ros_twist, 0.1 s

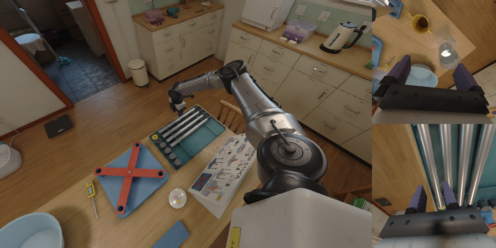R 462 -598 107, 0 0 -100, -89 46 0, 37. L 360 329 310, 0 0 -100, 0 100 0, 94. Base. Camera 188 -67 808, 22 -54 -81, -92 -38 0

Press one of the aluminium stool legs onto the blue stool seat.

right_twist: {linear: {x: -0.003, y: -0.009, z: -0.121}, angular: {x: 0.00, y: 0.00, z: 0.00}}
right_gripper: {position: 0.030}
left_twist: {linear: {x: 0.000, y: 0.000, z: 0.000}, angular: {x: 0.00, y: 0.00, z: 0.00}}
left_gripper: {position: 0.094}
cmd_vel: {linear: {x: 0.000, y: 0.000}, angular: {z: 0.00}}
